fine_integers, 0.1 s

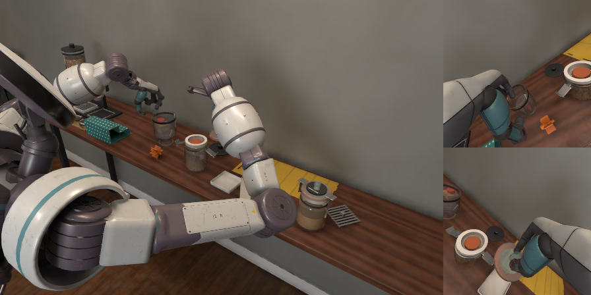R 788 -104 237, -1 0 -100, 99 17 -1, 7, tips 23 37 153, 25 73 155, 9 55 79. L 762 261 219, 0 1 -100, -100 9 0, 33, tips 24 -21 138, 24 -95 139, 9 -55 92. Base. Camera -145 -691 834, 72 46 -53, 55 -84 2
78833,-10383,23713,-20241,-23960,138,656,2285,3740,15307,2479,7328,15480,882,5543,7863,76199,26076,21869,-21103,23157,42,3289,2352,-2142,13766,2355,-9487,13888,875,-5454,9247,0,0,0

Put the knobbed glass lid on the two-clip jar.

78692,-5071,23613,-19502,-24569,140,0,2695,6045,14591,2805,5093,14620,882,5544,7853,76147,26071,21878,-21102,23162,24,3264,2346,-2134,13766,2315,-9463,13877,877,-5406,9216,-5,0,0
